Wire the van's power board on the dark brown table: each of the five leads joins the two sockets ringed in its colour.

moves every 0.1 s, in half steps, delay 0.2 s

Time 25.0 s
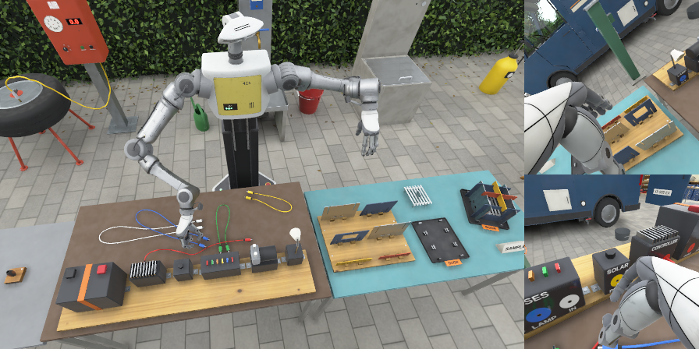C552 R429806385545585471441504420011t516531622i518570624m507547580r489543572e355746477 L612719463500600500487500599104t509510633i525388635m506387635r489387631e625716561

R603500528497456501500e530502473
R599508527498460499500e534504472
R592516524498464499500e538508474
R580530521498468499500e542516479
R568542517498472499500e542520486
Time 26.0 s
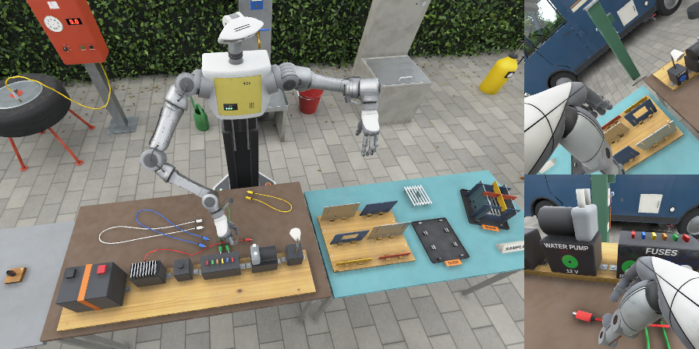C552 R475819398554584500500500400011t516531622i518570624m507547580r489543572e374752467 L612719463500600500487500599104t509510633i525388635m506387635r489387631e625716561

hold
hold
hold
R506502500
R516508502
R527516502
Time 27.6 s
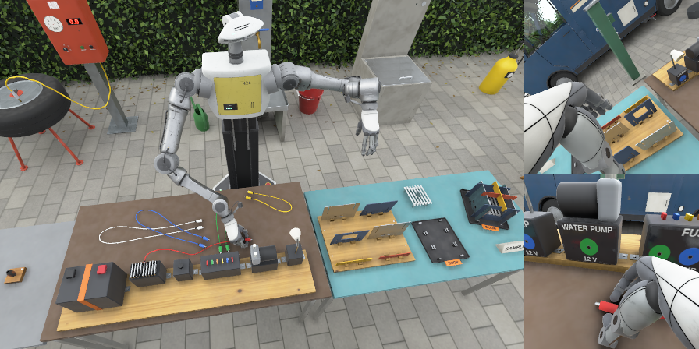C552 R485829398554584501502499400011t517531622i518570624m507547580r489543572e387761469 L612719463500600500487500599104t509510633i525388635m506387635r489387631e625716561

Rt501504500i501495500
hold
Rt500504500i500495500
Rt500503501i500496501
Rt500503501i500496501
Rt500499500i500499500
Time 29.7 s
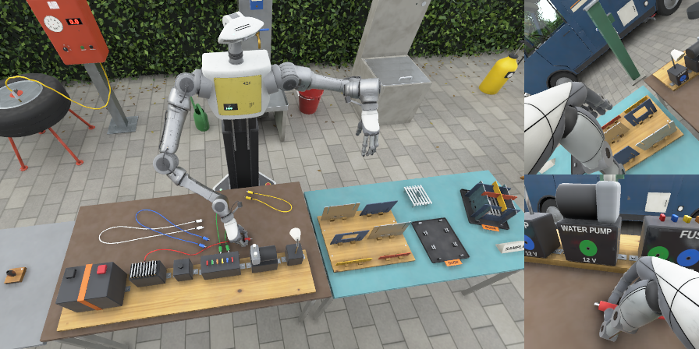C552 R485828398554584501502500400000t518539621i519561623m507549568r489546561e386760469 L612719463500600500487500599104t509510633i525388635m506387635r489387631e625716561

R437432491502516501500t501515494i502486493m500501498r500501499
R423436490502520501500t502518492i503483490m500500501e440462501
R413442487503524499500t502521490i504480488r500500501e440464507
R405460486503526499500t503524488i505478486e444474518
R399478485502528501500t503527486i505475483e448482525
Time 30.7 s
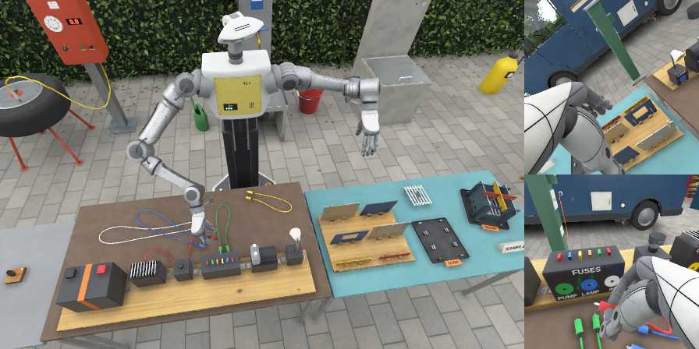C552 R442807390551584482461503408000t518539622i519561623m507549567r489547560e358746474 L612719463500600500487500599104t509510633i525388635m506387635r489387631e625716561

R393500483500532500500t502520491i504482490e470486523
R391498483502532501500t502515493i503487493m500500499
R389498484503532499500t501514494i502488494
R391498483503530499500t502517493i503485492m500499500e478486518
R393500483502530501500t502515494i502486493e481484510
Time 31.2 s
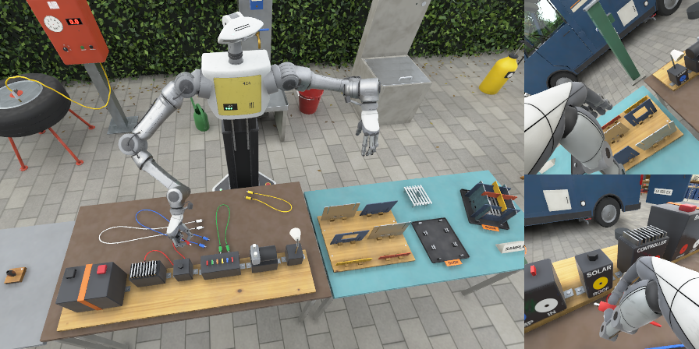C552 R413807384544584469437505423000t518539622i520561623m507549567r489547560e349742482 L612719463500600500487500599104t509510633i525388635m506387635r489387631e625716561

R394498481500530500500t502515493e484486509
R395498484500530500500t501514494i501488494e488488508
R395498484502530501500t502515493i499486492e492490505
R395498484503532499500t502515493i499486492e494490500
R393498483501532498500t502515493e495492496
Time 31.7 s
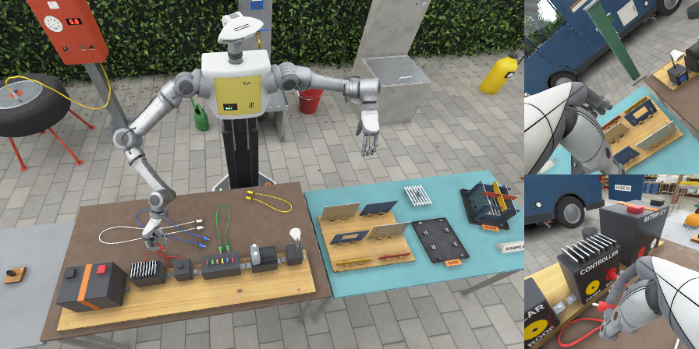C552 R384807379535584459418507443000t518539622i521561623m507548567r489547560e343738486 L612719463500600500487500599104t509510633i525388635m506387635r489387631e625716561

R390496480500532500500t503518492i500483490e498492493
R394498481502530501500t503522490i504481488e502494490
R397500483501530498500t504525488i505478486e506496483
R403510485501530498500t504528485i506475483
R413520487502526501500t504531483i506473481
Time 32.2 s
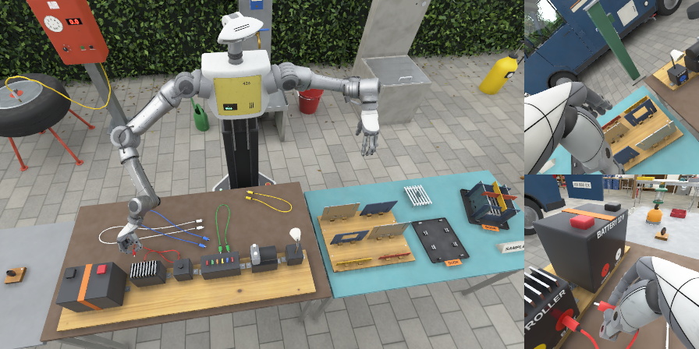C552 R357807373525585453406509466000t518538622i519561623m507548567r489547560e341735486 L612719463500600500487500599104t509510633i525388635m506387635r489387631e625716561

R429530484502520501500t504531483
R447534482500516500500t504530483
R470528478499512502500t504530483
R486516474499506502500t505530483
R498506478t505530483
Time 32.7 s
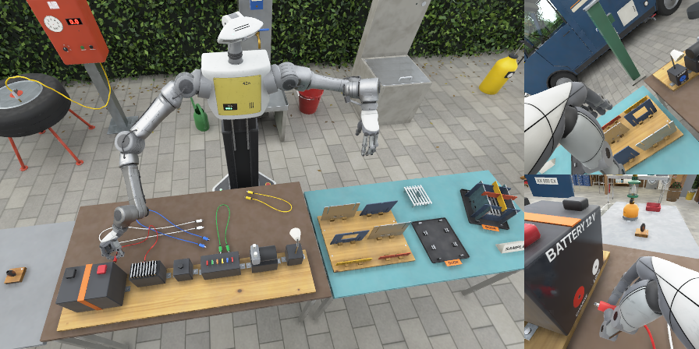C552 R334814368515585449401511488000t518539622i519561623m507548567r489547560e347739481 L612719463500600500487500599104t509510633i525388635m506387635r489387631e625716561

R502500488t505530483
R503498497t504528485i505475483
R500498500t503524488i504479487m500501499r500500499
Rt503518491i503484491m500501498r500501499
Rt502514494i502488494m500501499
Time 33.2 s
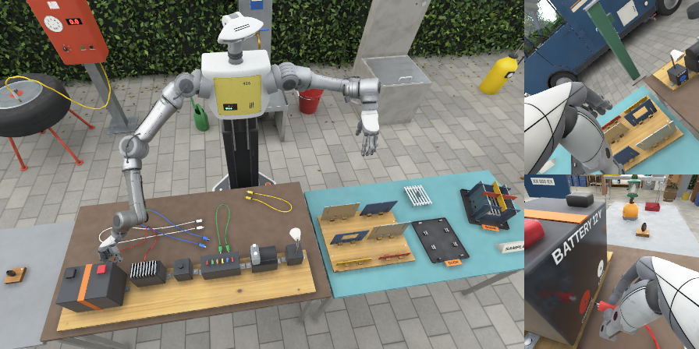C552 R333816363514585449401510490000t518539622i520561623m507548567r489547560e352741476 L612719463500600500487500599104t509510633i525388635m506387635r489387631e625716561

Rm500500501
Rr500499501
R501498503
hold
R501498503
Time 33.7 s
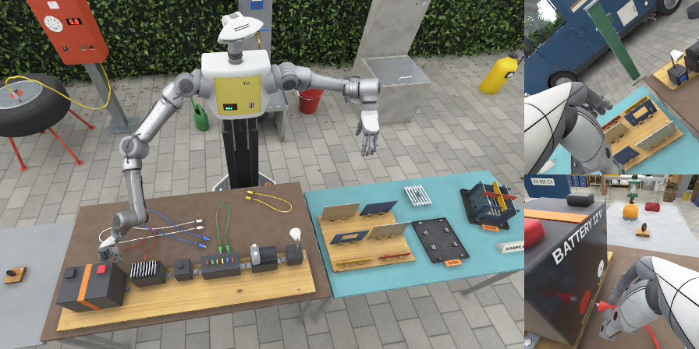C552 R333816363514585449401510490000t518539622i520561624m507549567r489547559e352741475 L612719463500600500487500599104t509510633i525388635m506387635r489387631e625716561

hold
hold
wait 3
R498500495
R495504490
R499502487
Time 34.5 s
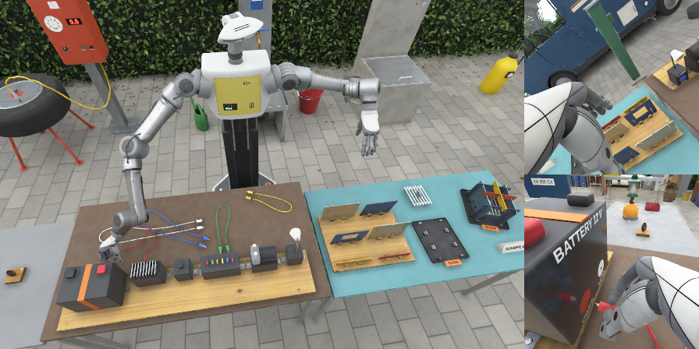C552 R334816363514585449401510490000t518539622i520561624m507549567r489547560e352741475 L612719463500600500487500599104t509510633i525388635m506387635r489387631e625716561

R502500490
R502498490
R501498492
R500498494
R501498496
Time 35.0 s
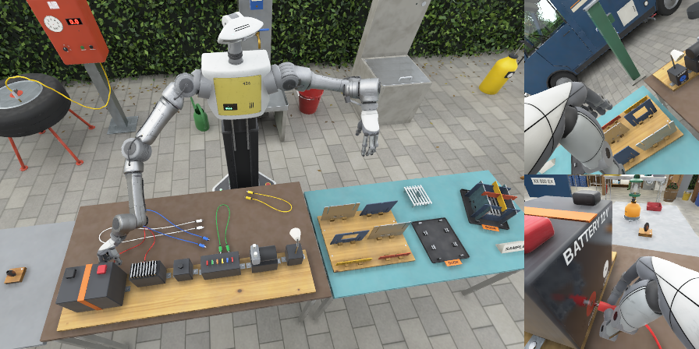C552 R333817360514585449401510490000t518539622i520561624m507549567r489547560e356742472 L612719463500600500487500599104t509510633i525388635m506387635r489387631e625716561

R501496496t503516493i501486493
R501494496t504519491i503483490
R501494492t504522489i504481488
R500496487t504525487i505478486
R502496484t505528485i506475483e520494475
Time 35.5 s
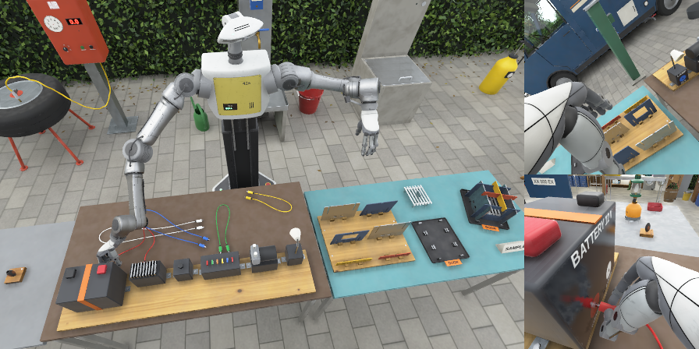C552 R334816358514585449401510490000t518539622i519561624m507549567r489547560e358742470 L612719463500600500487500599104t509510633i525388635m506387635r489387631e625716561

R504496482t505530483i506473481
R504496484t505531483
Rt505531483
Rt504530484i507472479
Rt504530484
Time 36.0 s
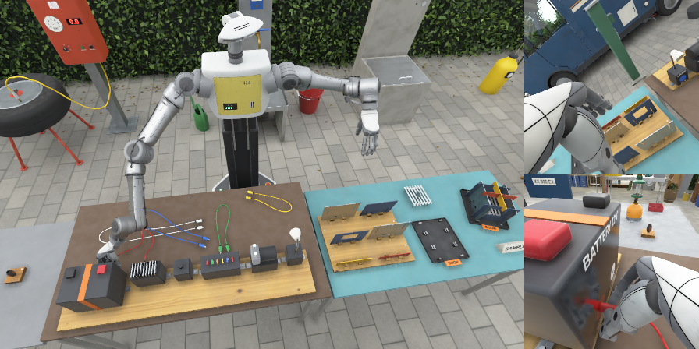C552 R334816356514585449401510490000t518538622i519561623m507549567r489547560e360741467 L612719463500600500487500599104t509510633i525388635m506387635r489387631e625716561

Rt503523489i505478486
R500498494t501508497i502492496
R501498498t500499500i500501500
R501498503
R500500506t500499500
R499496508t500499500i500501500
R500492511t499497500i499503500
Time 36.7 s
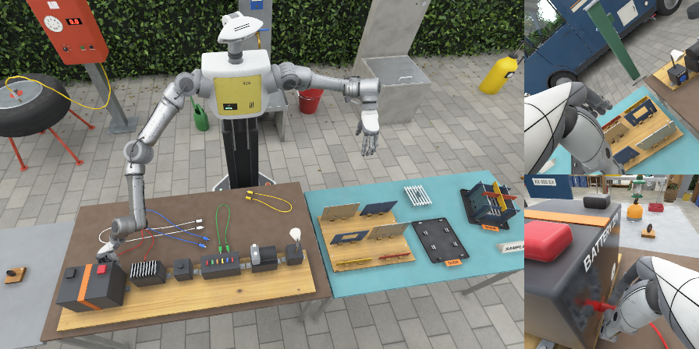C552 R334816356514585449401510490002t518538622i519562623m507549567r489547560e360741468 L612719463500600500487500599104t509510633i525388635m506387635r489387631e625716561

R497480518t499493500i499509500m500499504r500499503
R502468524t499495500m500499506r500499505
R514456531i499504500m500499506r500499506
R532452540500498500500m499500507r500499506
R558456543499494502500m499500506r500499505e459480536
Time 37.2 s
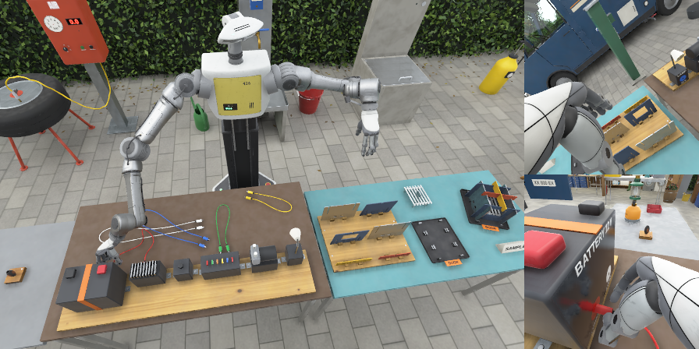C552 R334812359514585449401510490011t517532622i518570623m507548571r489546563e354739472 L612719463500600500487500599104t509510633i525388635m506387635r489387631e625716561

R582468544499492504500m500499505r500498504e472488530
R596480545499490504500m500500502r500499503e485502524
R599486544499490504500m500500502e493510519
R599486544499490504500e500512513
R598484545499490504500e504514508
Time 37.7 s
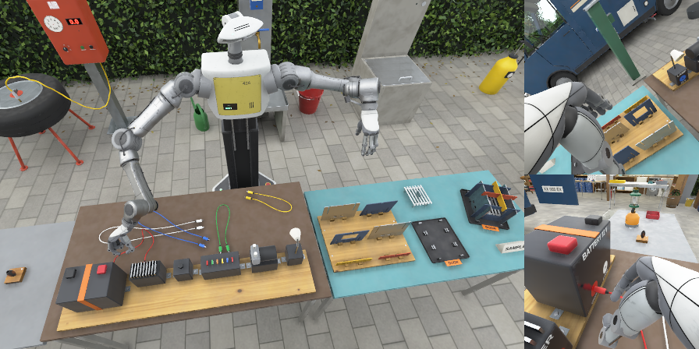C552 R351802370514585448401507485011t517531622i518570623m507547579r489543570e344736482 L612719463500600500487500599104t509510633i525388635m506387635r489387631e625716561

R599480544497490503500e507516503
R597480543497492503500e513518499
R593480542499492504500e517518496
R586480539499492504500e518518492
R564486528499494502500
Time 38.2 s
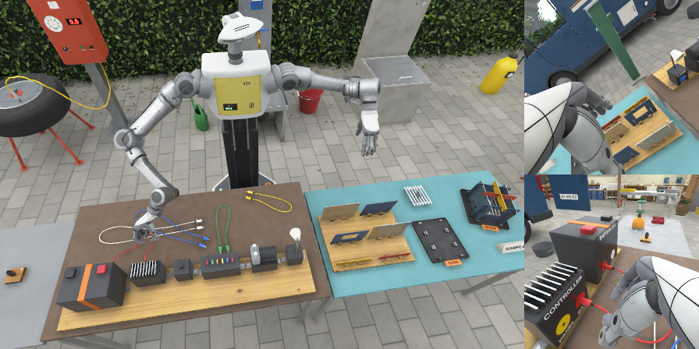C552 R377798382514584447403502477012t517531622i518570623m507547580r489544571e344739485 L612719463500600500487500599104t509510633i525388635m506387635r489387631e625716561

R537492516500496500500
R516496508
hold
R499500502
hold
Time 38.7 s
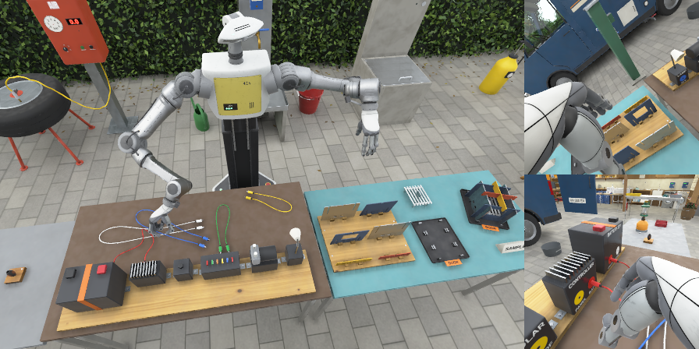C552 R391794388515584447404500473012t517531622i518570623m507547580r489544571e347743484 L612719463500600500487500599104t509510633i525388635m506387635r489387631e625716561

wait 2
B500503500
B500511500
B500523501
B500536501
B500546501
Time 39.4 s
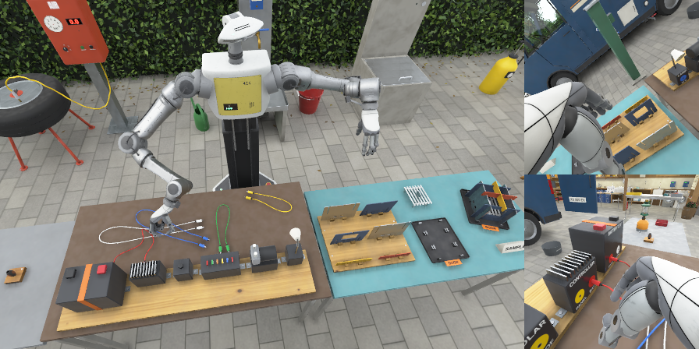C552 R392795388515584448404500473012t517531622i518570623m507547580r489544571e349743484 L613719463500600500487500599104t509510633i525388635m506387635r489387631e626716561

B500554502
B500560502
B499562502
B499562502
B500559502
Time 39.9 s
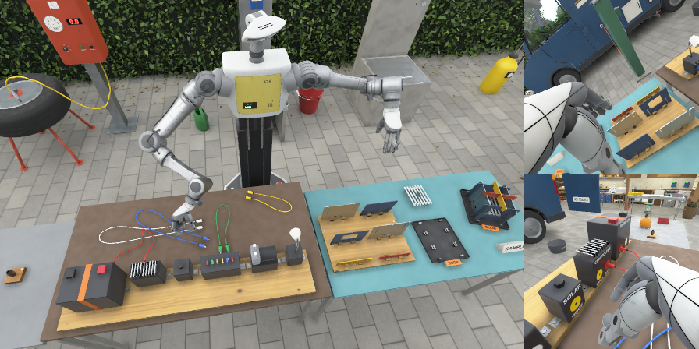C552 R419794391515584448404500472012t517531622i518570623m507547580r489544571e375743487 L639719467500600500487500599104t509510633i525388635m506387635r489387631e651716566

B500554502
B500547502
B500538501
B500526500
B500513500
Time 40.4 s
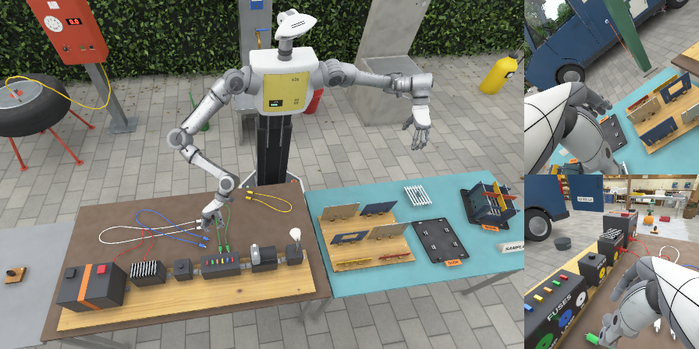C552 R451794395515584448404500471012t517531622i518570623m507547580r489544571e405743490 L671720473499600500486500599104t509510633i525388635m506387635r489387631e681716571

hold
hold
hold
hold
hold
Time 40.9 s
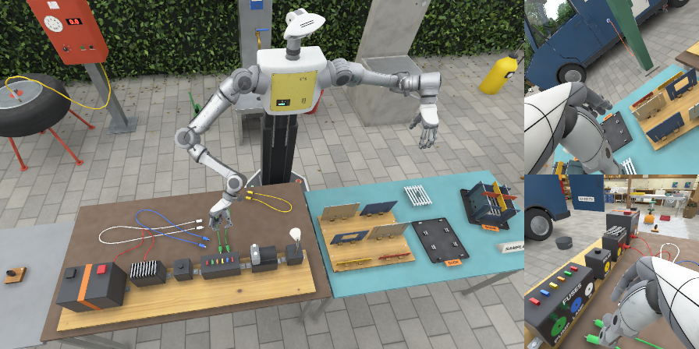C552 R457795396516584448404500471012t517531622i518570623m507547580r489544571e412742491 L676719474500600500486500599104t509510633i525388635m506387635r489387631e689716572

hold
hold
hold
R497502501
R499514502
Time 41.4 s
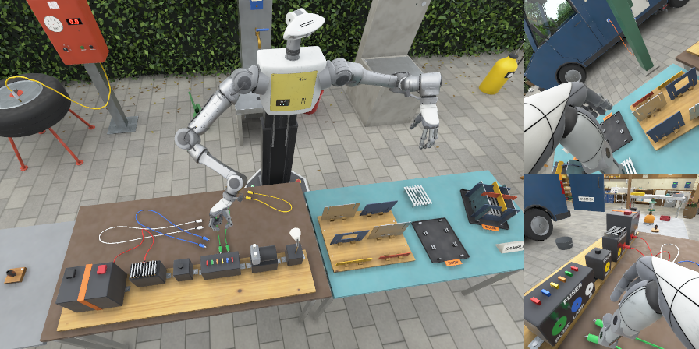C552 R458794396516584448404500471012t517531622i518570623m507547580r489544571e412743491 L677719474500600500486500599104t509510633i525388635m506387635r489387631e688716572

R499534502
R500562500
R503584499
R502590501500498500500e537552516
R502584501
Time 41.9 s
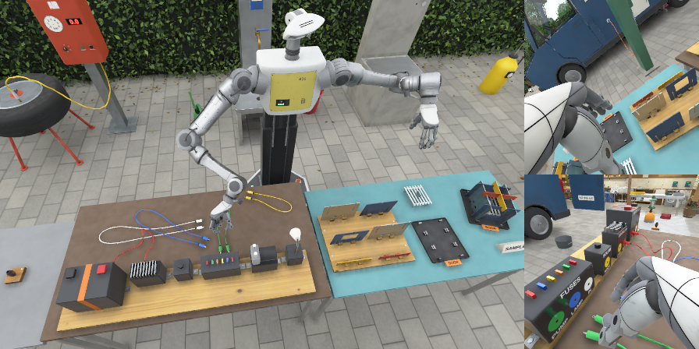C552 R458802396516584448404500471012t517531622i518570623m507547580r489544571e415746492 L677719474500600500486500599104t509510633i525388635m506387635r489387631e688716572

R501564503
R501538503
R499518502
hold
hold
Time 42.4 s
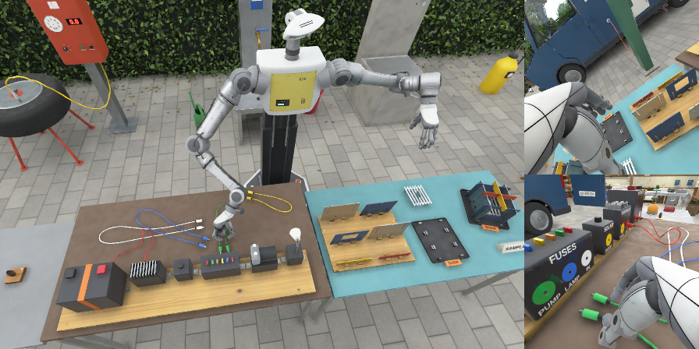C552 R459821395516584448404500470012t517531622i518570623m507547580r489544571e422756495 L677719474500600500486500599104t509510633i525388635m506387635r489387631e688716572

hold
R502502494
R506506483500498500500
R511510472500496500500
R512514468500496500500
R508518478
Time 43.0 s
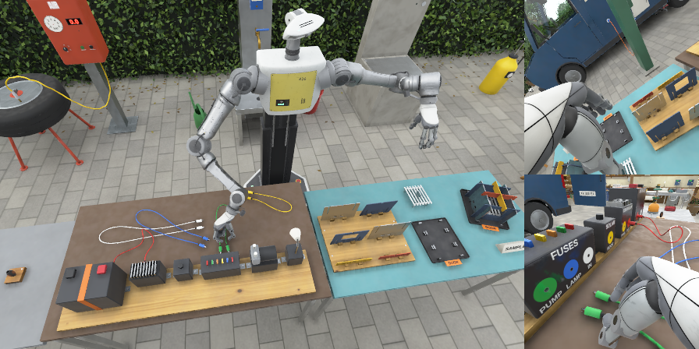C552 R459823394516584448405500470012t517531622i518570623m507547580r489544571e424757494 L677719474500600500486500599104t509510633i525388635m506387635r489387631e688716572

R506520489
R507514498
R511510504e508502495
R512508507
R507510505
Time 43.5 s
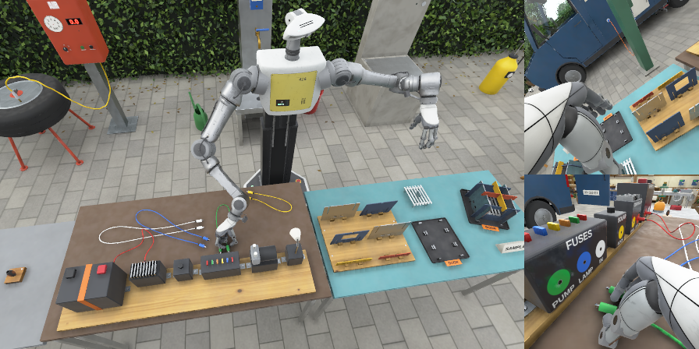C552 R462828388517584449405500468012t517531622i518570623m507547580r489544571e429759491 L677719474500600500486500599104t509510633i525388635m506387635r489387631e688716572

R501510503
R495508502i500501501
R493504502
hold
Rt500500501
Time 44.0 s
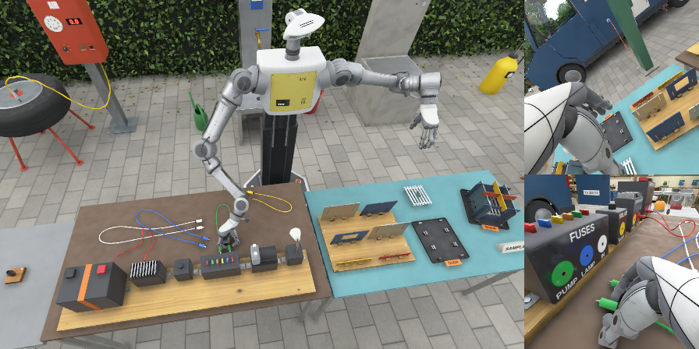C552 R464829389517584448405500468011t517531622i518570623m507547580r489544571e431760490 L677719474500600500486500599104t509510633i525388635m506387635r489387631e688716572

hold
Rt500501501i500499501
Rt500504500i500496500
Ri500495500
Rt500504500i500495500
Rt500504500i500496500
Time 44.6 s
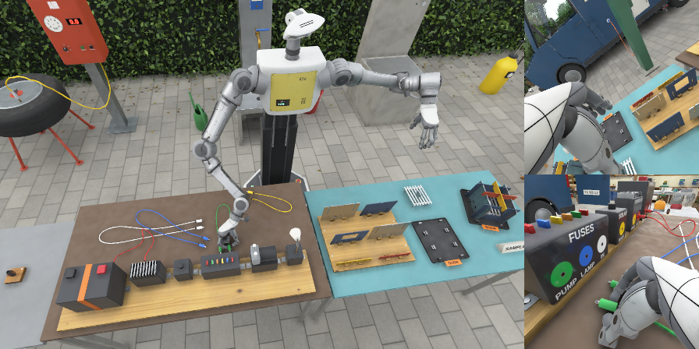C552 R464829389517584448405500468009t517532622i518569624m507547580r489544571e430760490 L677719474500600500486500599104t509510633i525388635m506387635r489387631e689716572

Ri500496501
Rt500501500i500498500
Rt501510497i502489495m500500499r500500499
Rt502522491i504479487m500500496r500500497
Rt503531485i506472480
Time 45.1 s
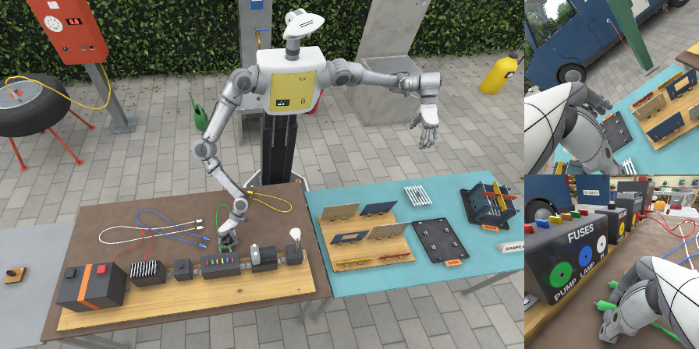C552 R463829389517584448405500468003t517536622i519564624m507547580r489544571e430760490 L677719474500600500486500599104t509510633i525388635m506387635r489387631e688716572

Rt503529485m500500497r500500497
R497502503t503530485i505472481m500500497r500500497
Rt503530485m500500497r500500497
Rt503530485m500500497r500501497
Rt504530485m500500497r500501497
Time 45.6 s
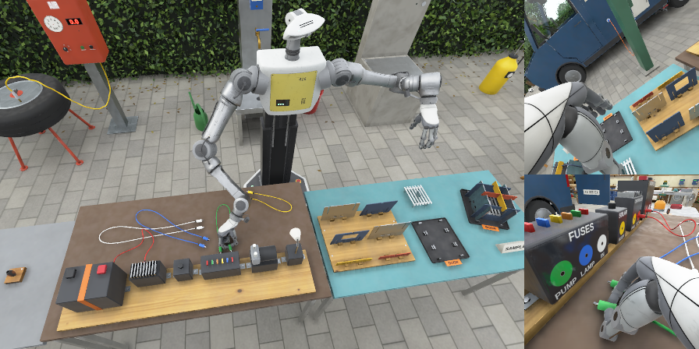C552 R464830389517584448405500468000t518539621i520561622m507547575r489544567e431760490 L677719474500600500486500599104t509510633i525388635m506387635r489387631e689716572

Rt504530485m500500497r500501497
Rt504529485m500500497r500501497
R497490503t504529485m500501497
R497476503t504529485r500501498
R496466500t503528487i505474483m500501498r500501499
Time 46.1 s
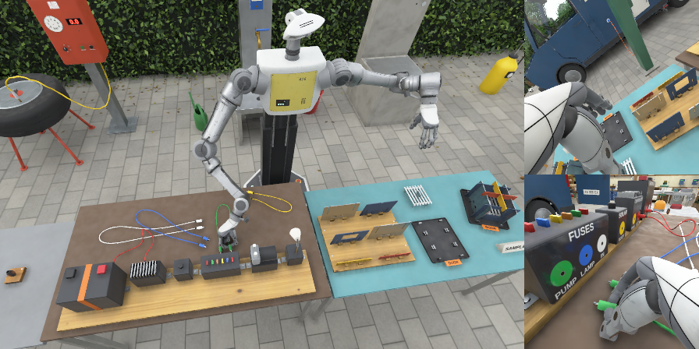C552 R464830389517584448405500468000t518539621i520562622m507547570r489545562e431760490 L677719474500600500486500599104t509510633i525388635m506387635r489387631e688716572

R497468501t502523490i504478487m500501498r500501498
R499478502t502517493i503483491m500501498r500501498
Rt501513495i502487494
Rt501513495r500501500
Rt501514495m500500501r500500501
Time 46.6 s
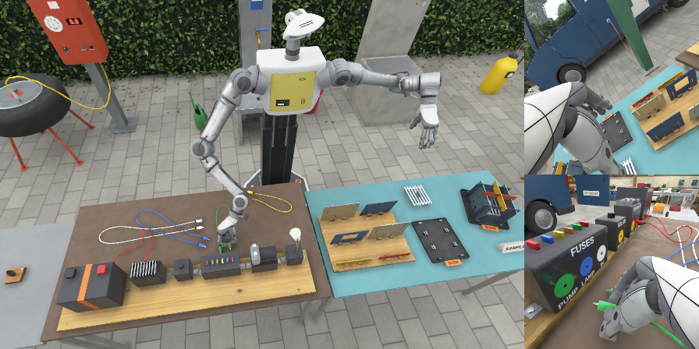C552 R463823389517584449405500468000t518539621i519562623m507549566r489547559e428758490 L677719474500600500486500599104t509510633i525388635m506387635r489387631e688716572

R500498500t501514495
R510488502501502498500t501514495
R524472505501504498500t501514495e507496488
R545452506501508496500t501514495e516496480
R564438507502510494500t501514495e530502473
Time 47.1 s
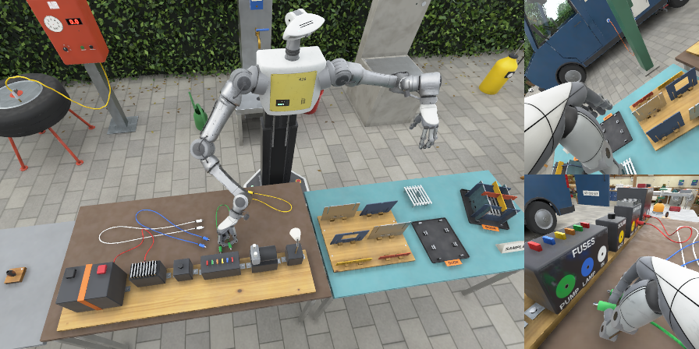C552 R464822389517584449405500469001t518539622i519562623m507549567r489547560e428758490 L677719474500600500486500599104t509510633i525388635m506387635r489387631e688716572

R583440506504512495500t502517493i503483491m500499501e549510467
R592454507505516493500t502520491i504480488e567516463
R592482507505516493500t503523489i504478486e578522468
R587510507502514494500t503526487i504476483e591534485
R573528504502512494500t503526488i505476485e594540499
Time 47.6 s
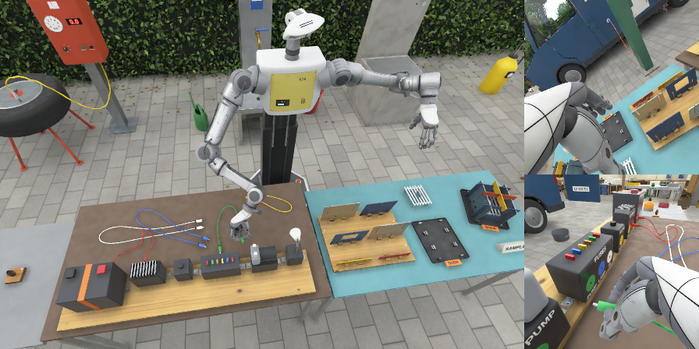C552 R482809391516584449402505479000t518539622i520562623m507549568r489547560e438759483 L677719474500600500486500599104t509510633i525388635m506387635r489387631e688716572

R559536501502510494500t502520491i503481489m500501498r500500499e590536506
R540530491501506496500t501515494i502486493e571524503
R522518481501504498500t502517493i503484491m500500499e550508493
R510508480t502520491i503481489m500500501r500500501
R503502486t502520491i504482489
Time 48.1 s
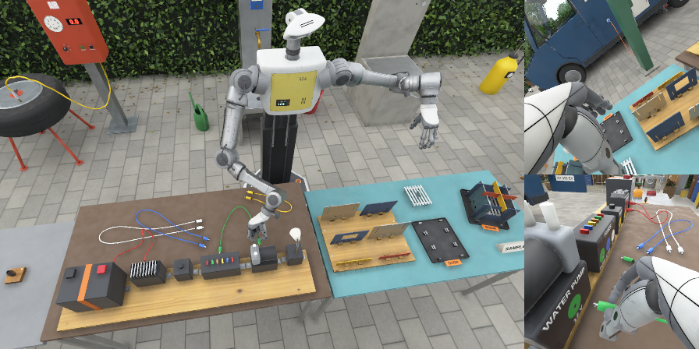C552 R501815390515585450401510489000t518539622i520561623m507549566r489547559e460768483 L677719474500600500486500599104t509510633i525388635m506387635r489387631e688716572

R498498493t502516494i503485492
Rt501514495i502487493
Rt502514495
Rt502514494
Rt502514494
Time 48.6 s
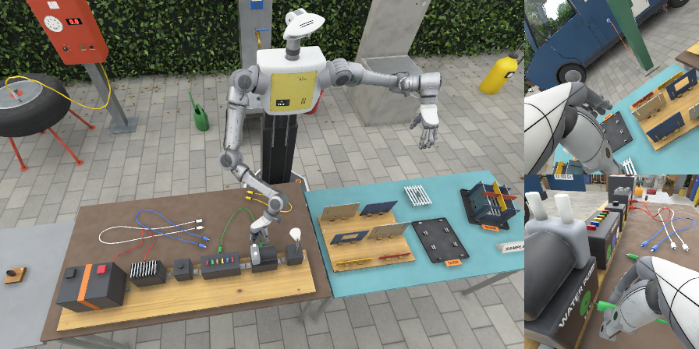C552 R502817387514585450401511490001t518539622i519562623m507549567r489547560e463768481 L677719474500600500486500599104t509510633i525388635m506387635r489387631e688716572

Rt502514494
Rt502514495
Rt502514495
R497498501t502514495
Rt502514494
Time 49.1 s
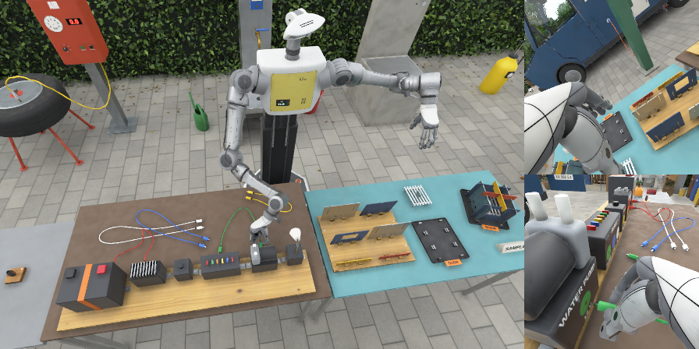C552 R502817387514585450401511490001t518539622i519562623m507549567r489547560e463768481 L677719474500600500486500599104t509510633i525388635m506387635r489387631e688716572

Rt502514494
Rt502514494
R498498499t502514495
R500498496t502514495
R502498494t502514495
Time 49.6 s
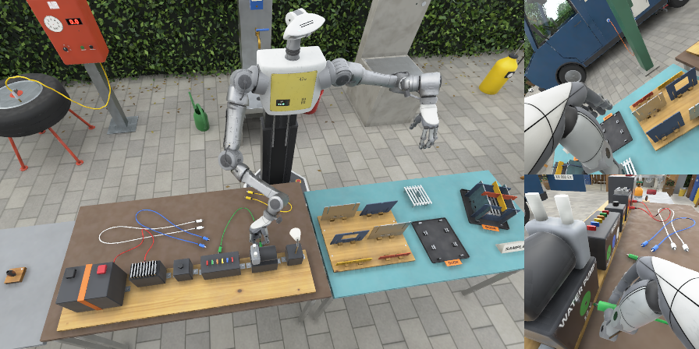C552 R502817387514585449401511490001t518539622i519562623m507549567r489547560e463768481 L677719474500600500486500599104t509510633i525388635m506387635r489387631e688716572

R503498493t502514494
R501498492t502514494
R499498491t502514494
R499498491t501514495
R498498493t501514495
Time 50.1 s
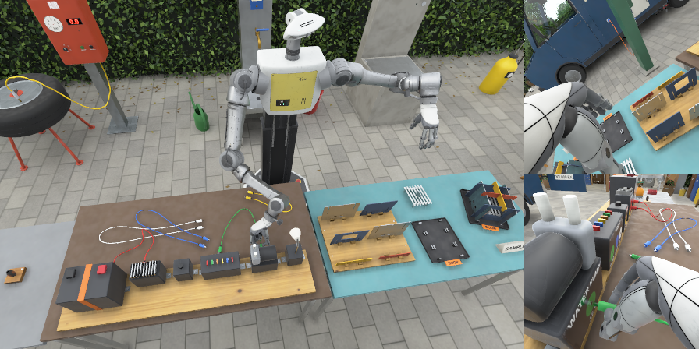C552 R503817384514585450401511490001t518539622i519562623m507549567r489547560e465767479 L677719474500600500486500599104t509510633i525388635m506387635r489387631e688716572

R499498491t501514495
R500500487t502517493i504484491
R499502485t502520491i504481489
R499500480t503523489i505478486
R498500482t503526487i506476484
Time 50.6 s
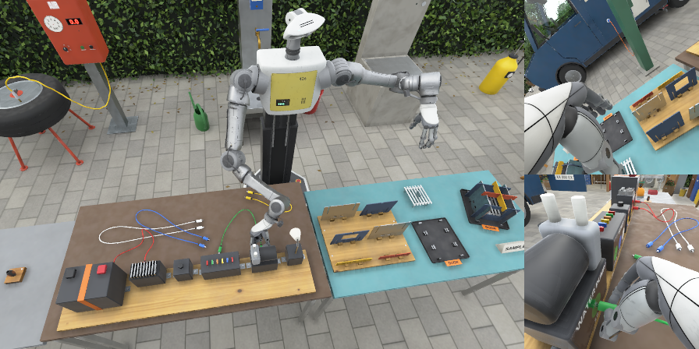C552 R503817382514585450401511490001t518539621i519562623m507549567r489547560e466766478 L677719474500600500486500599104t509510633i525388635m506387635r489387631e688716572

Rt503529486i506474482
Rt503530485i506473481
Rt503530485
Rt503530485
Rt502516494i503485492
R498498493t500500501i500499500
R497498497t500499500i500501500
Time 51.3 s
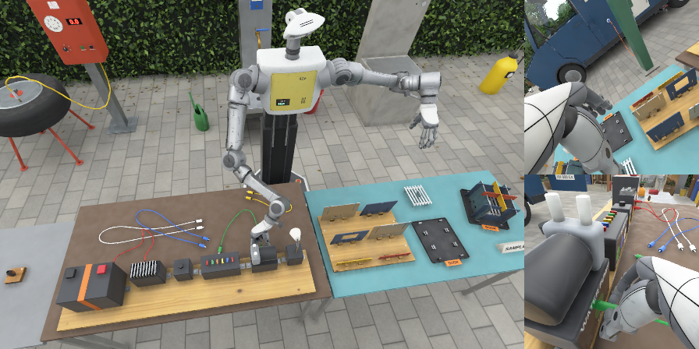C552 R503817381514585450401511490000t518539621i519561622m507549567r489547560e467765477 L677719474500600500486500599104t509510633i525388635m506387635r489387631e689716572

R497500501
Rt500500499
R496500505t500499500i500501500
R495496507t499495500i499505500m500500501
R497492507t499494501i499508501m500499505r500498505
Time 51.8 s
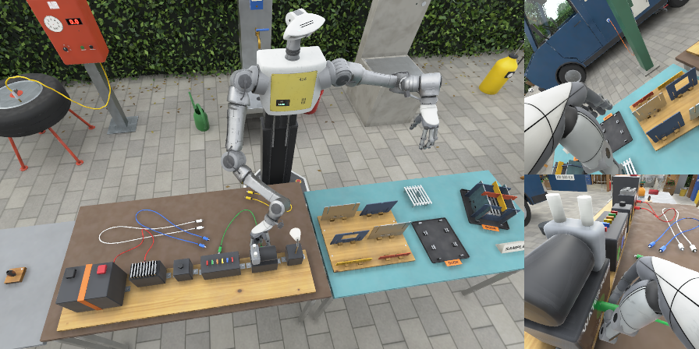C552 R503817381514585449401511490004t517536621i519563622m507549567r489547560e467766477 L677719473500600500486500599104t509510633i525388635m506387635r489387631e688716572

R495482513i499506501m500498508
R490468522t500499501m500498508r500499506e479500505
R472460528499504502500m500499507r500499506e467500509
R446462531499508504500m500500505r500499505e458502514
R419474527499514504500r500499504e452502520
